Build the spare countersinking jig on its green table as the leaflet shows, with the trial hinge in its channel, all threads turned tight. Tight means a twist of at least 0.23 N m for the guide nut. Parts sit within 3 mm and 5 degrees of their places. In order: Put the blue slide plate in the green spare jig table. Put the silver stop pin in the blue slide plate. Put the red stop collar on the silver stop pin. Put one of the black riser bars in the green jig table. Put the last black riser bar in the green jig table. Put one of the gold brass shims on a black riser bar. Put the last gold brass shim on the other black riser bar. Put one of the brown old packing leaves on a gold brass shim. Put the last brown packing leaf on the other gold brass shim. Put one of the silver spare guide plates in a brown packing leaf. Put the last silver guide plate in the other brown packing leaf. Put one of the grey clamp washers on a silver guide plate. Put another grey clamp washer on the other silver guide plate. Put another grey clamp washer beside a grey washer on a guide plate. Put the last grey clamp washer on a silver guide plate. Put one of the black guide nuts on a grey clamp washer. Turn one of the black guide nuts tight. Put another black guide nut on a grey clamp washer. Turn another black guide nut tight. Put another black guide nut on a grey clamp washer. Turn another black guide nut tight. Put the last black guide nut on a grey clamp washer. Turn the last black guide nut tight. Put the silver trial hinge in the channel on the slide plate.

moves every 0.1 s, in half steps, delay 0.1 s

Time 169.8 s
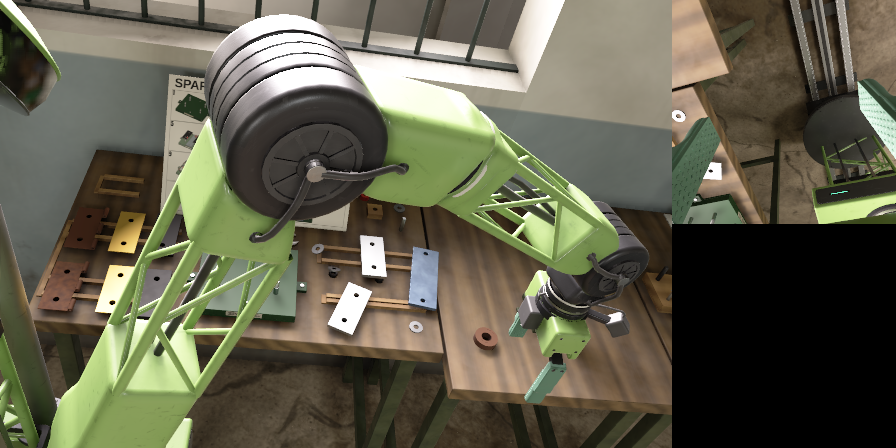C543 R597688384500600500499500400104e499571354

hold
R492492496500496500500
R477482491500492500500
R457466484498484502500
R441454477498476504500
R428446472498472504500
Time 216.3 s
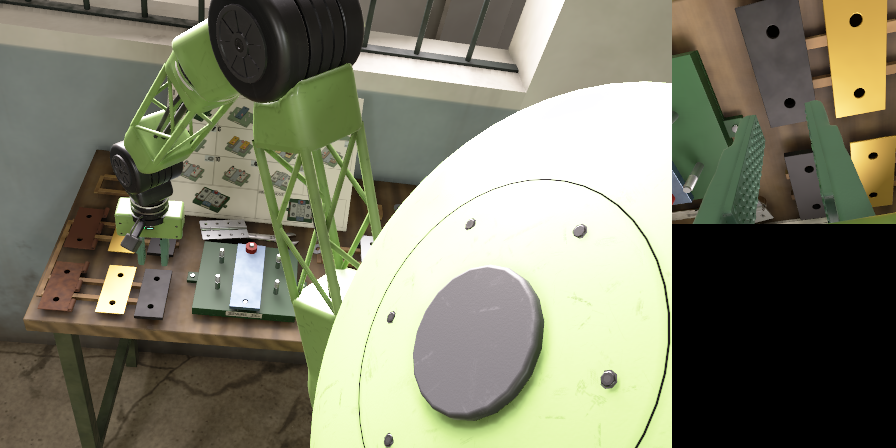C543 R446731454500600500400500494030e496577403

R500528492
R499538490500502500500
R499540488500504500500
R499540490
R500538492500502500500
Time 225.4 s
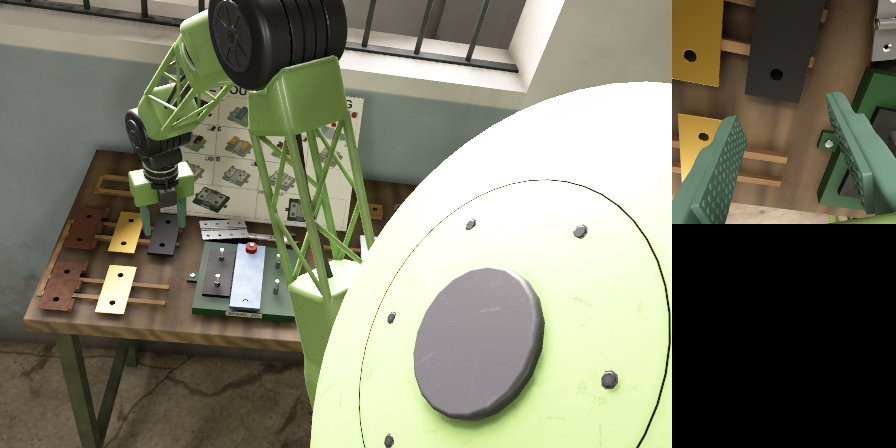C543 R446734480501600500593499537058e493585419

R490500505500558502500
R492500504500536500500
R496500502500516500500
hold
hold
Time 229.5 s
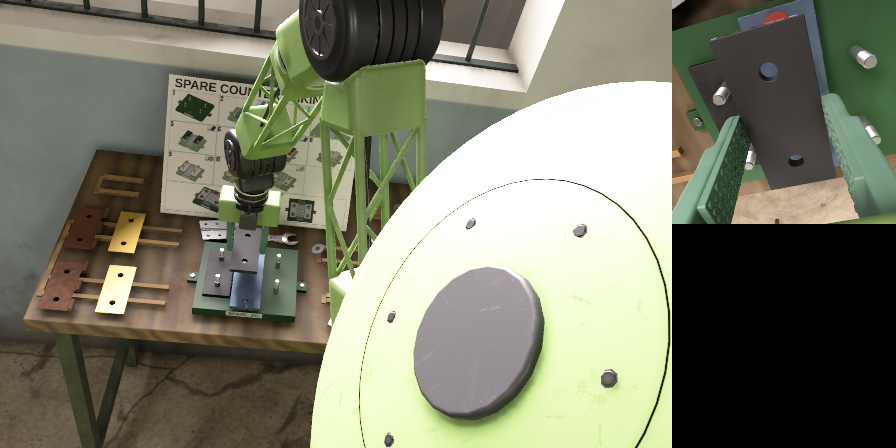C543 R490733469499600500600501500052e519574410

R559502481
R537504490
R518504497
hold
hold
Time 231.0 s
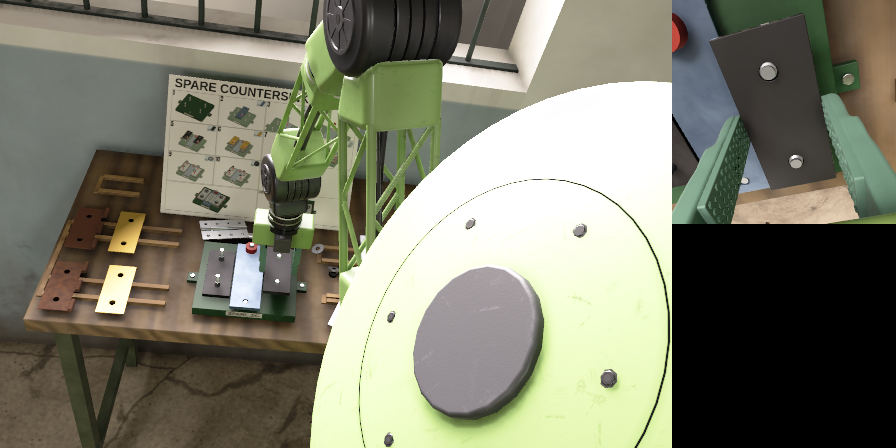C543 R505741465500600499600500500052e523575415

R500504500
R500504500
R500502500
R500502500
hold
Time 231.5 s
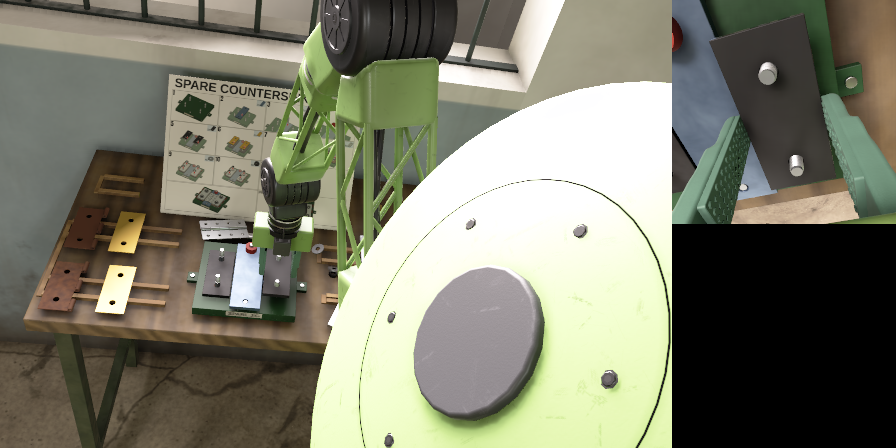C543 R505742465500600499600500500052e523576417

hold
hold
R500502500500500504500
R500506500500500508500
R500508500501500510500
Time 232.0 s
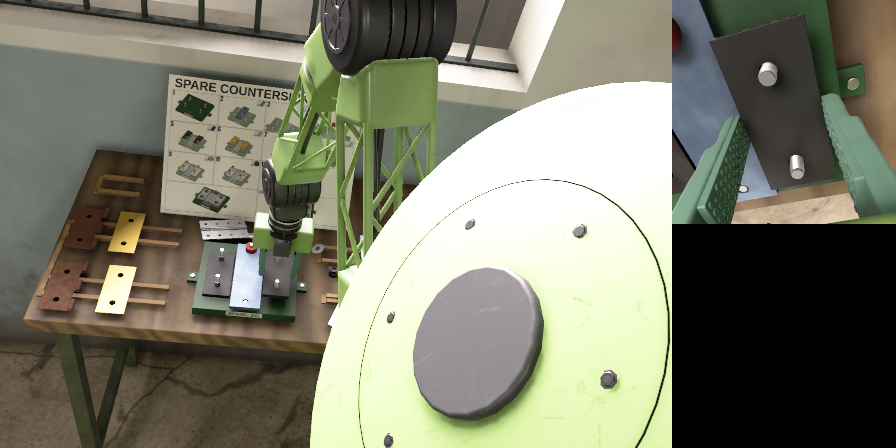C543 R504743465498600500600502500052e523576417

R500506500500500508500
R500506500500500506500
R500508500
R500508500
R500504500
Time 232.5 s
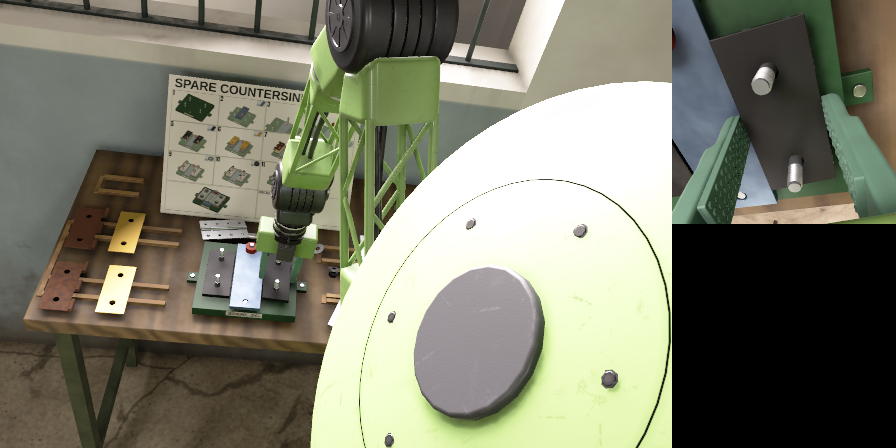C543 R504746465493600500600507500052e524577420

R500500500
R500500500
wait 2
R500502500500500500510
R500502500500500500506
hold
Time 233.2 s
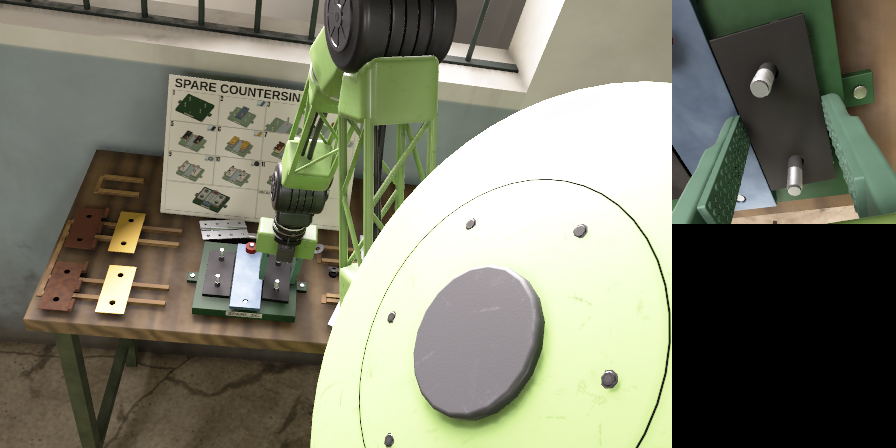C543 R505746465493600500600507500053e524578421

hold
R500494500
R500476500
R490454503
R476436505
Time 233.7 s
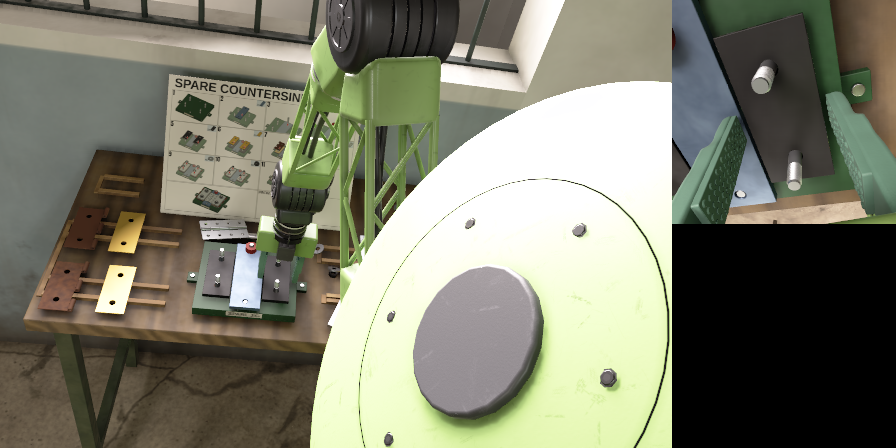C543 R505744465493600500600507500058e525576418

R451444511
R423468516
R403492522500500498500
R399500520
R399500520500500498500
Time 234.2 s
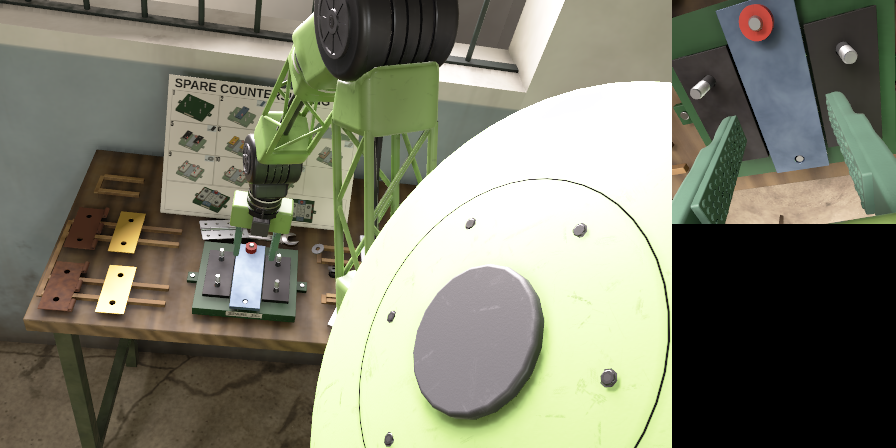C543 R489733469494600500600506500058e520574410

R401500522500500498500
R399500522
R399500522500500498500
R399502522
R399500522
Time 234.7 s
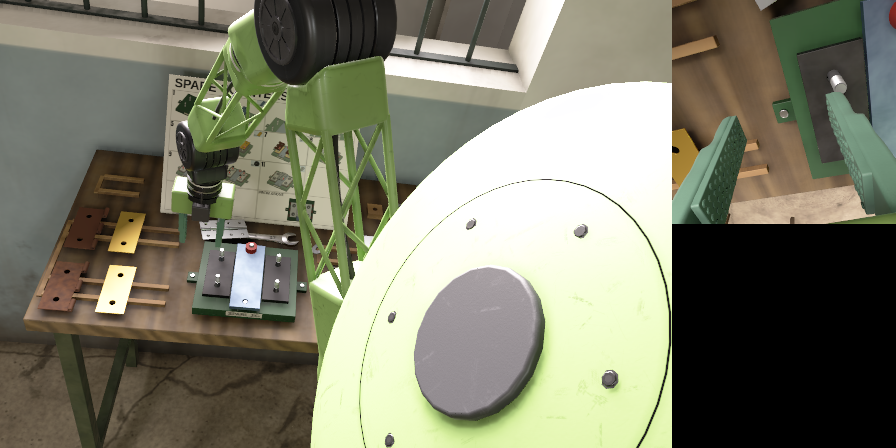C543 R462733474497600500600503500058e504579414

R401500522502500498500
R401500520
R403500520500500498500
R413500519
R431502516
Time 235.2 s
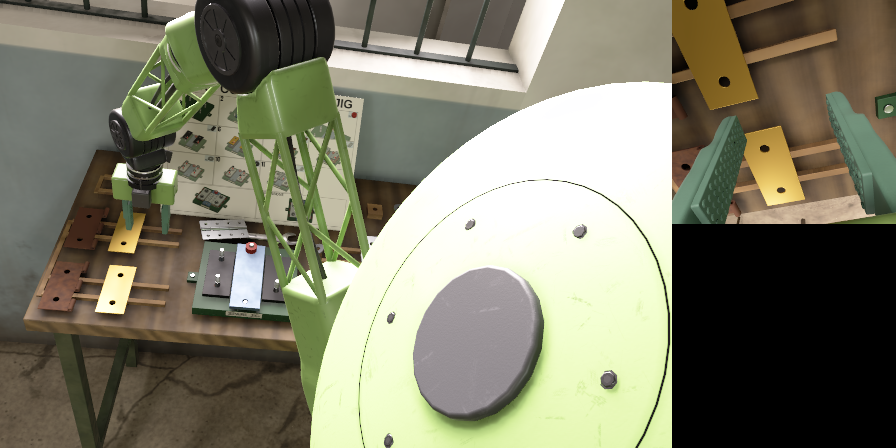C543 R435733479499600500600501500058e488586418

R453500511500500500500
R472500506
hold
hold
hold
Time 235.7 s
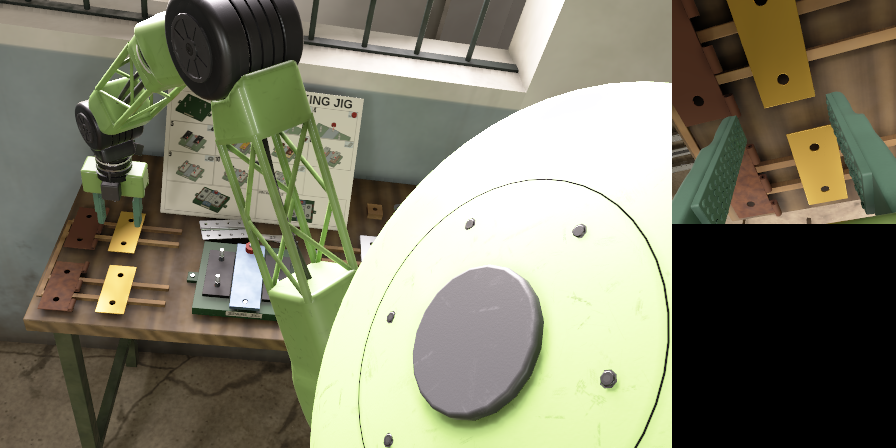C543 R424734481500600500600500500058e481590420

R501512514500500500505
R500528528
R500548542
R501558544
R500556534
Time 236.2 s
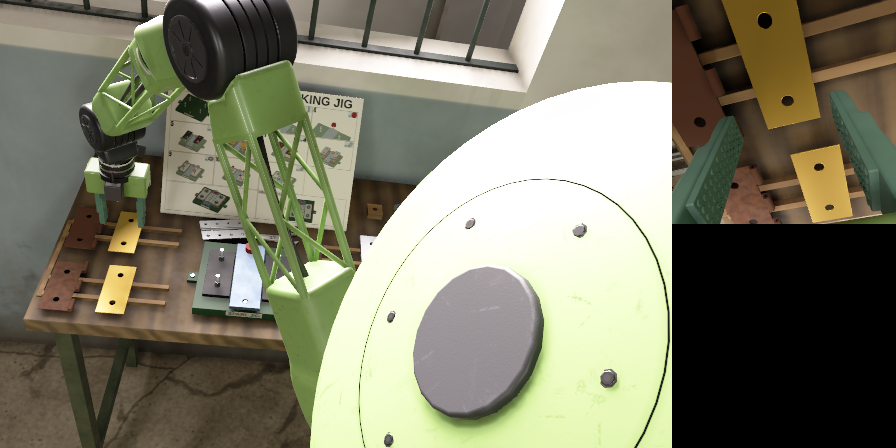C543 R424739486500600500600500500063e479594426

R499546516
R500528506502500500500
R500518502
R500508500
R500504500
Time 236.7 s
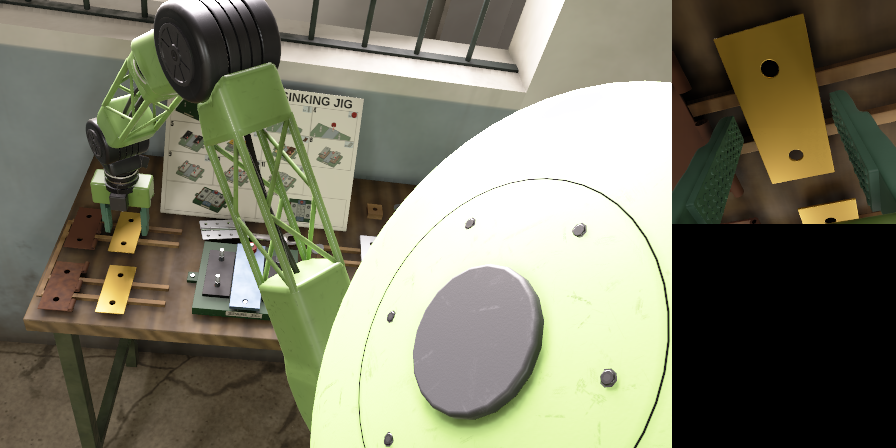C543 R424749491500600500600500500063e475600433

R500506500
hold
hold
hold
R500502500500500500476
hold
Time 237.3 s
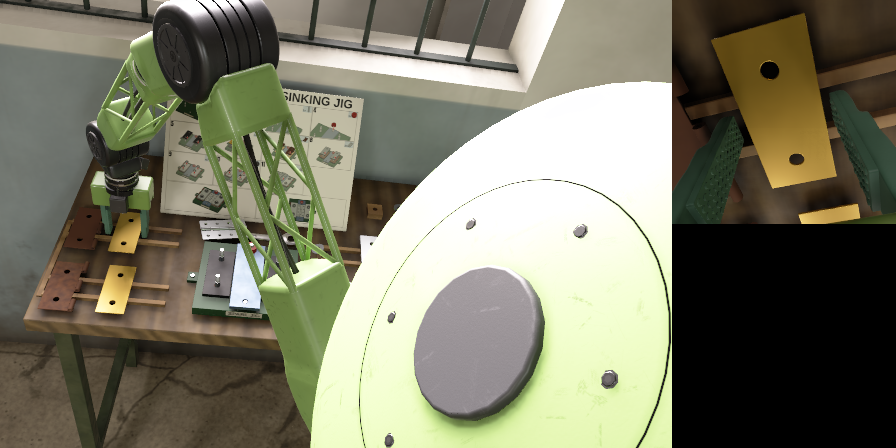C543 R424750491500600500600500500063e474601433

hold
hold
hold
hold
R500496500
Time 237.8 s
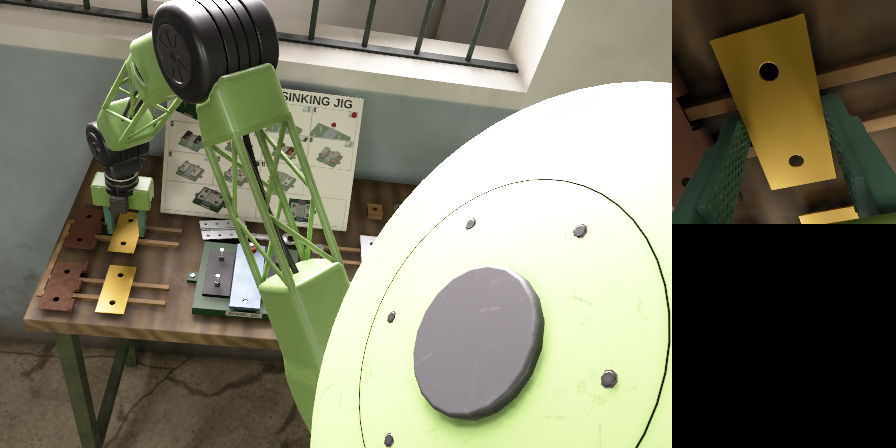C543 R424751491500600500600500500052e474601433

R500480500
R502460500
R506434498
R514422493
R543436477
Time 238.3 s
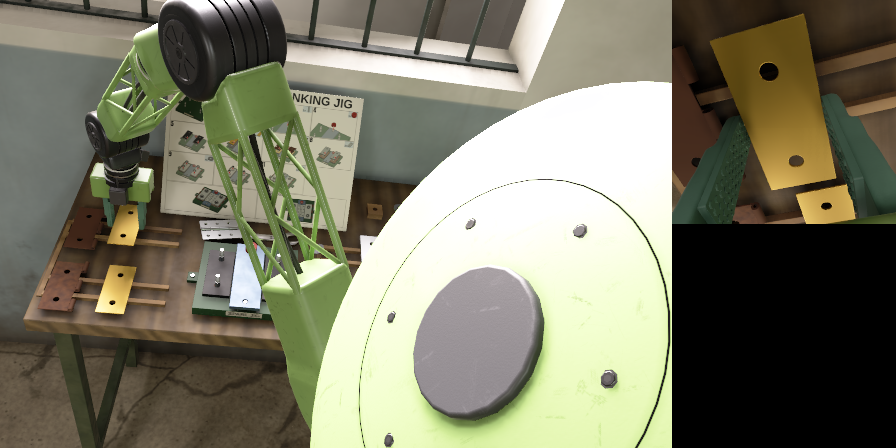C543 R424743491500600500600500500052e478597430

R572464462
R590486455
R591496451
R593500453
R593498451
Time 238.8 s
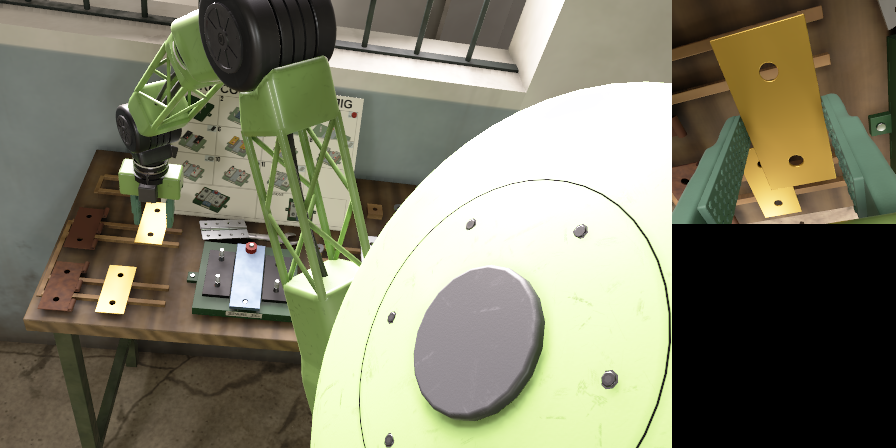C543 R443734482499600500600501500052e492586420

R593498451
R591500453
R586500457
R576500462
R554504471
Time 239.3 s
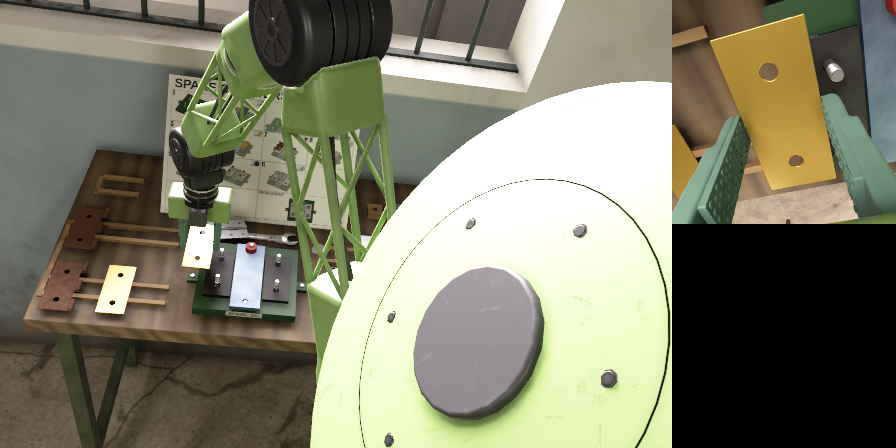C543 R467734469499600500600501500052e506578412

R535506482
R516506491
hold
hold
hold
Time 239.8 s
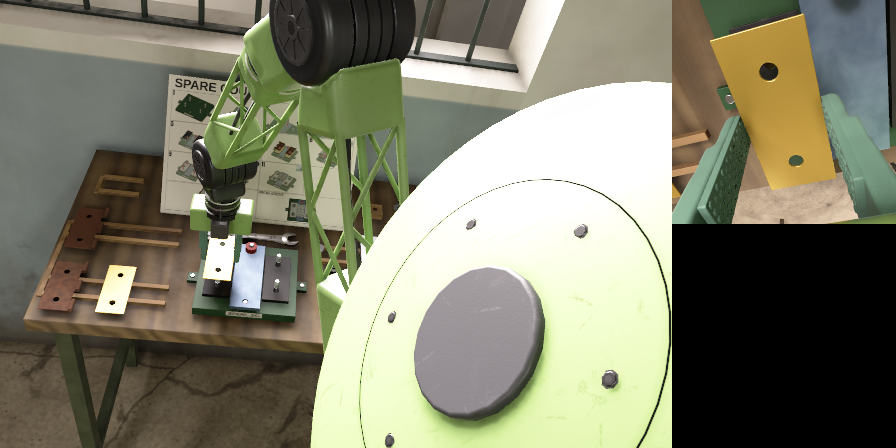C543 R476735465500600500600500500052e510576410

R500510502
R500522502
R500524502
R500516500
R500512498
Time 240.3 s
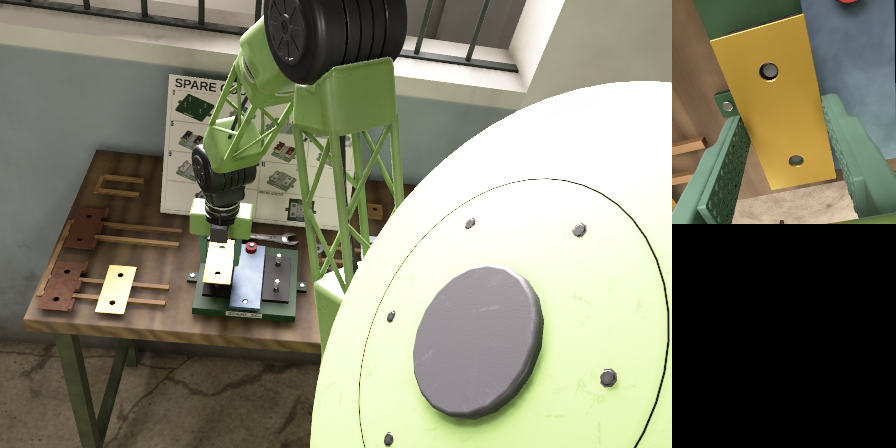C543 R476739465500600500600500500052e508577413

R500516500
R500514500
R500512500
R500508500
R500506500
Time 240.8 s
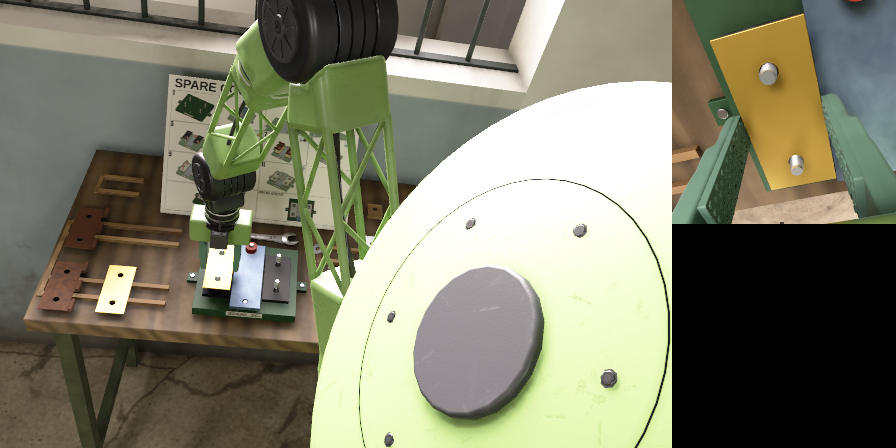C543 R476742465500600500600500500052e506579416

R500504500
R500504500
hold
hold
R500500500
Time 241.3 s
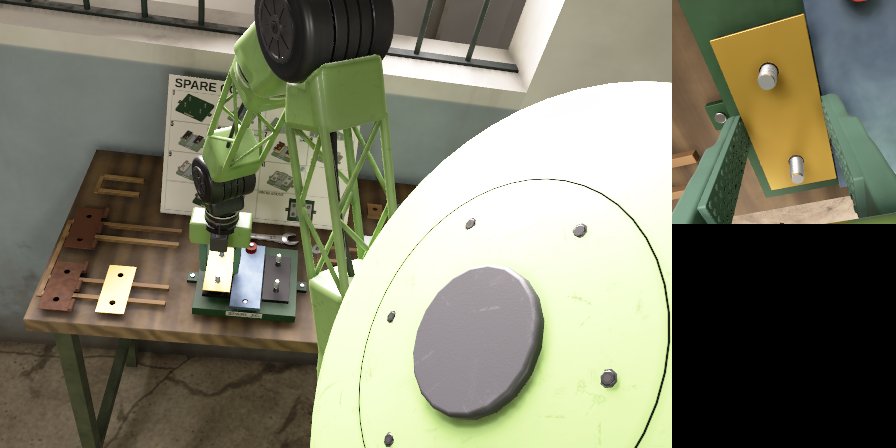C543 R476744465500600500600500500052e506580417

hold
hold
R500504500
R500510500
R500512500
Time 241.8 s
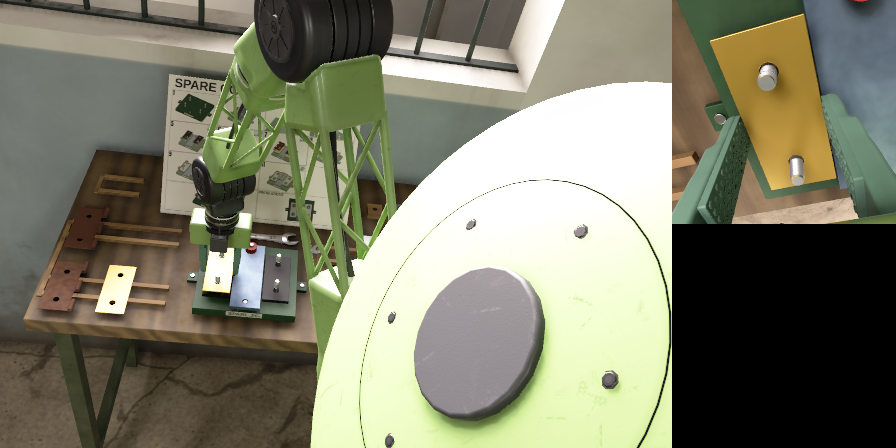C543 R476744465500600500600500500052e505580417

R500508500
hold
hold
R500502500500500500510
R500500500500500500507
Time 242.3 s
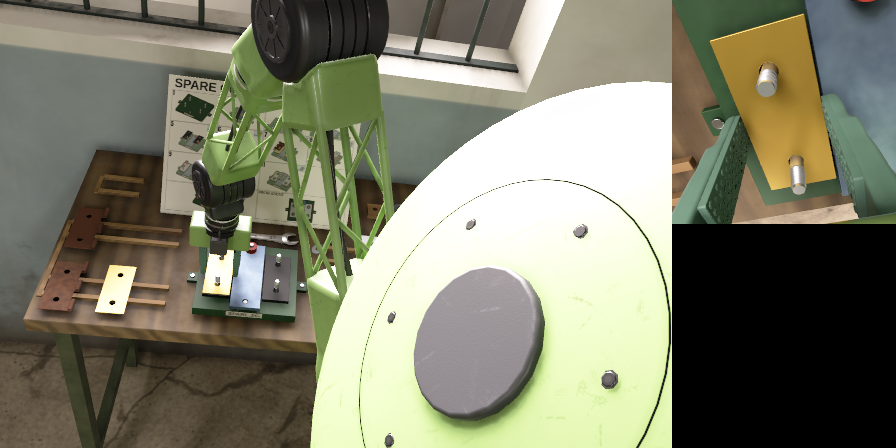C543 R476746465500600500600500500052e505581419

hold
hold
R500500500
R500484500
R498464498
R481444489
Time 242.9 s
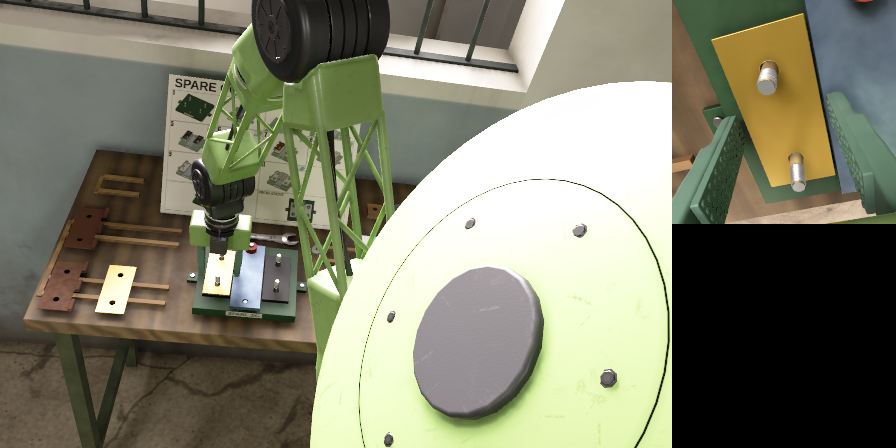C543 R475745465500600500600500500059e505580418

R459438480
R432458468
R412484461
R401500458
R403500454
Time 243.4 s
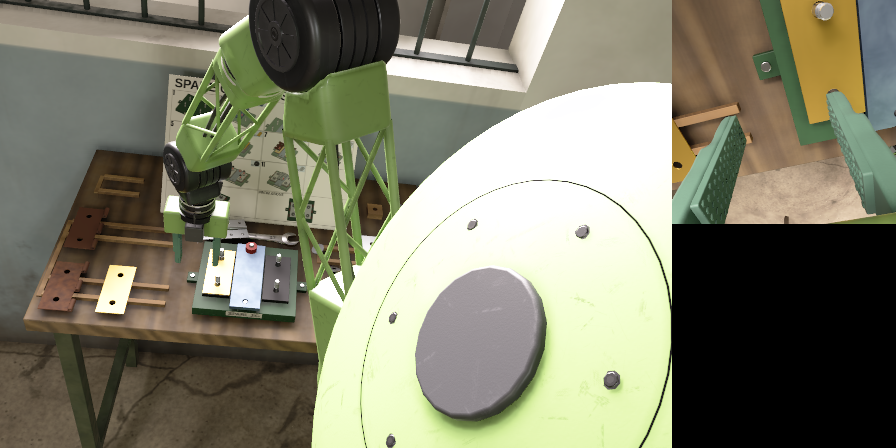C543 R462733459500600500600500500059e504576406

R403500454
R403500456
R409500457500498502500
R420500463
R440502471
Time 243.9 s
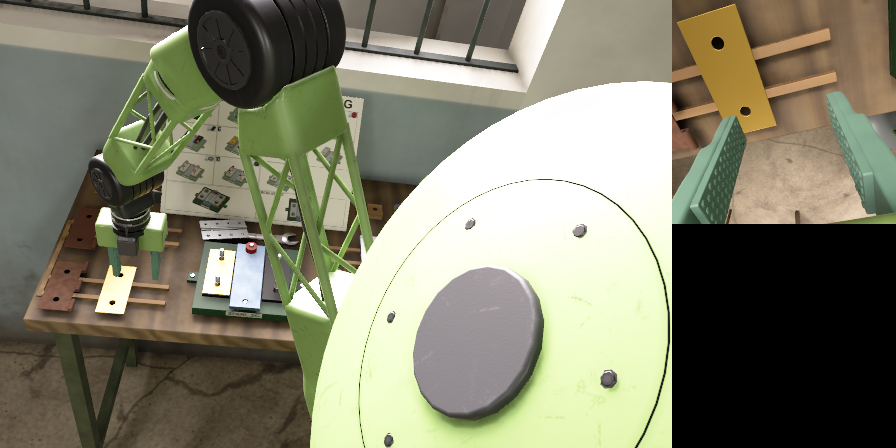C543 R435733445500600501600500501059e488579399

R461500482
R481500491
hold
hold
hold
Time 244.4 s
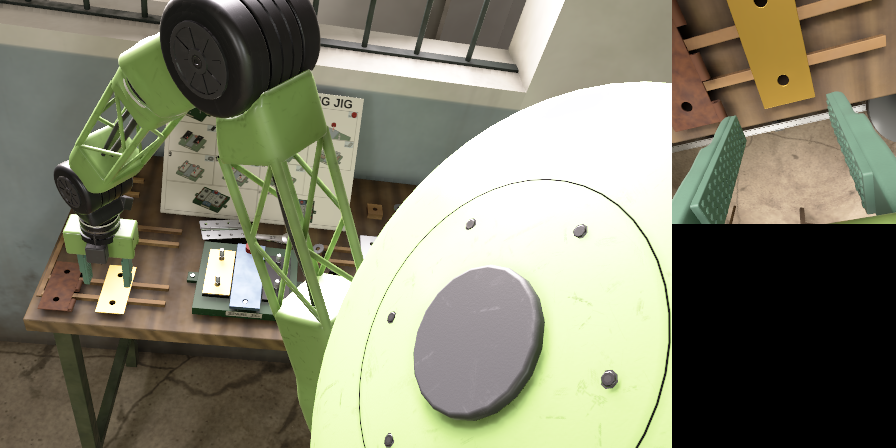C543 R428733442500600500600500501059e485580398

R501512512500500500504
R500528528
R498548542
R501558546
R500556534
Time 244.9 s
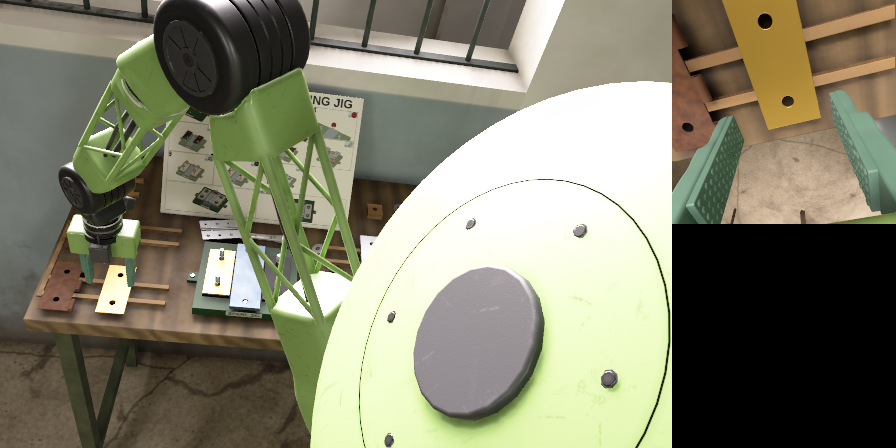C543 R428739447500600500600500501063e481583403

R501546516
R500530504
R500518502
R500508500
R500506500
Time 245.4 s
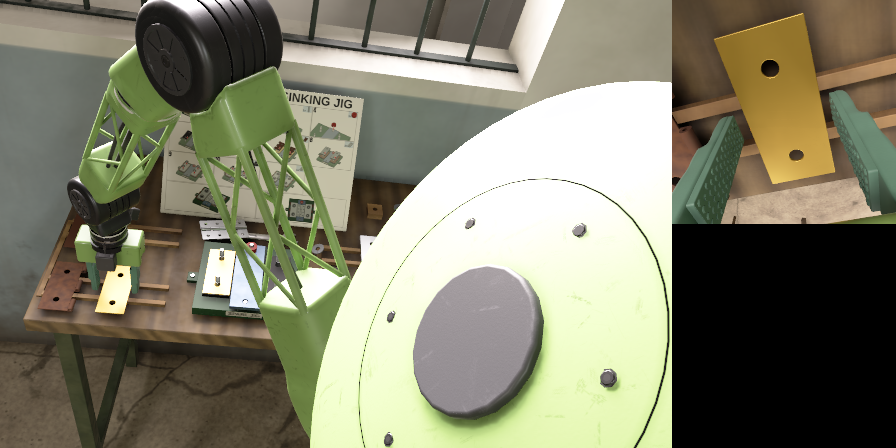C543 R428749452500600500600500501063e475589411

R500504500
R500504500
hold
hold
hold
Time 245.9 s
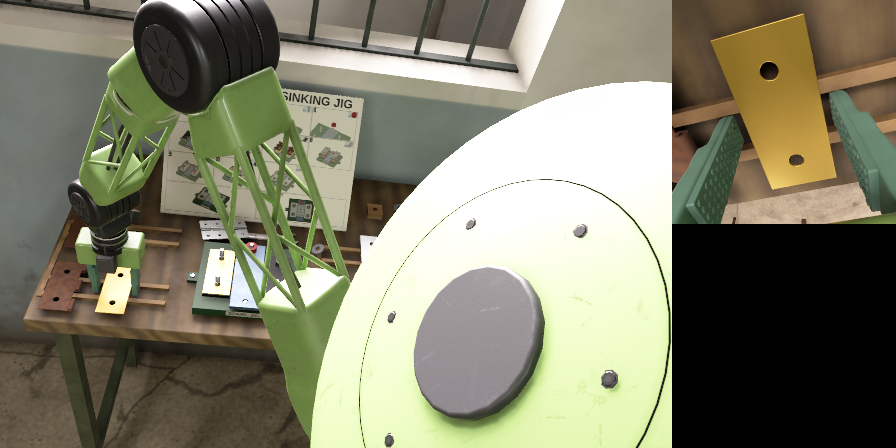C543 R428751452500600500600500501063e475590412

R500500500500500500476
hold
hold
hold
hold
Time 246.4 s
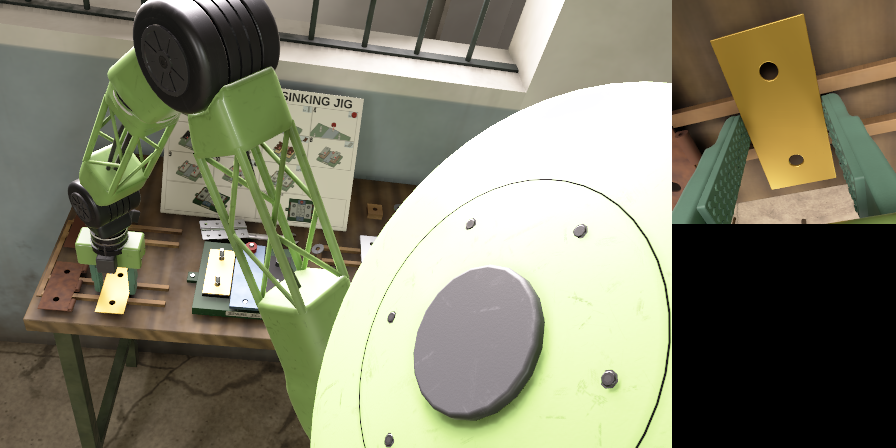C543 R428751452500600500600500501052e475590412

hold
R500498500
R500482500
R500462500
R504436500
